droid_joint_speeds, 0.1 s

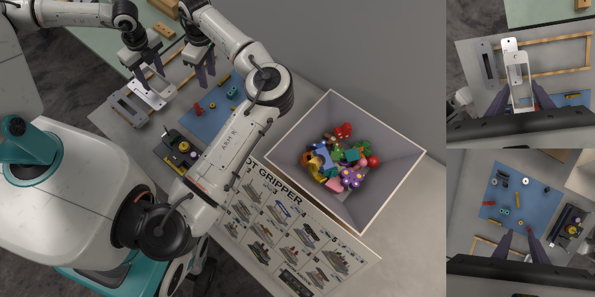R joints 101 19 -100 76 -79 86 -28, 529 -85 168, 0 0 -100, -99 11 0, 42. L joints 102 24 -108 88 -78 77 -50, 494 103 124, 0 0 -100, 93 -36 0, 57. Torso joints 366. Base. Camera 17 -390 900, 37 21 -90, 36 -93 -7

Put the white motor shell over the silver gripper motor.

[0.00, 0.00, 0.00, -0.01, 0.00, 0.00, 0.00, 0.68, 0.17, 0.05, 0.09, 0.43, 0.07, 0.08, 0.37, 0.63, 0.000, 0.000, 0.000, 0.00]
